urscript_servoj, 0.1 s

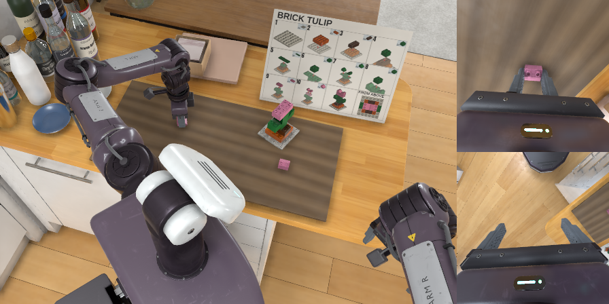R joints -23 146 46 119 -66 45 163, 408 -174 323, 0 0 -100, 0 100 0, 110. L joints 104 94 -124 89 -71 -1 57, 339 565 28, 0 0 -100, 48 88 0, 31. Torso joints 830. Base. Camera -20 -232 1176, 30 45 -84, 83 -56 0
servoj([-0.4028, 2.5477, 0.7954, 2.0705, -1.1527, 0.7941, 2.8417]) # right
rq_move(0) # right
servoj([1.8188, 1.6361, -2.1589, 1.5616, -1.2314, -0.0156, 0.9962]) # left
rq_move(184) # left
set_torso([0.830])
set_base([0.000, 0.000, 0.0000])

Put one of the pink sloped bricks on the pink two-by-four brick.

servoj([1.8412, 1.6534, -2.1061, 1.5777, -1.3075, -0.0258, 0.9779]) # left
rq_move(210) # left
set_base([0.000, 0.000, -0.0003])
